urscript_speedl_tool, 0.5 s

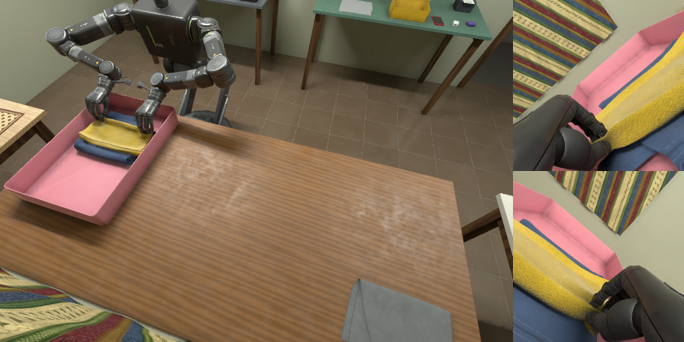R -701 814 856, -14 88 -45, -22 -47 -85, 0, tips 19 40 124, 22 56 126, 1 51 125, -13 47 122, -28 49 109. L -486 815 786, -14 89 -44, 32 46 83, 3, tips 18 -40 124, 22 -58 128, 6 -58 127, -13 -48 121, -28 -49 110. Base. Camera 870, 2 82 57, 100 -2 0

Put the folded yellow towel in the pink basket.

speedl(in_tool([0.001, -0.016, 0.004, 0.00, 0.00, 0.00]), a=5) # right
rq_move(255) # right
set_thumb([0.000, 0.000, 0.000]) # right
set_index([0.000, 0.000, 0.000]) # right
set_middle([0.000, 0.000, 0.000]) # right
set_ring([0.000, 0.000, 0.000]) # right
set_little([0.000, 0.000, 0.000]) # right
speedl(in_tool([0.000, 0.016, 0.004, 0.00, 0.00, 0.00]), a=5) # left
rq_move(255) # left
set_thumb([0.000, 0.000, 0.000]) # left
set_index([0.000, 0.000, 0.000]) # left
set_middle([0.000, 0.000, 0.000]) # left
set_ring([0.000, 0.000, 0.000]) # left
set_little([0.000, 0.000, 0.000]) # left
set_base([0.000, 0.000, 0.000])
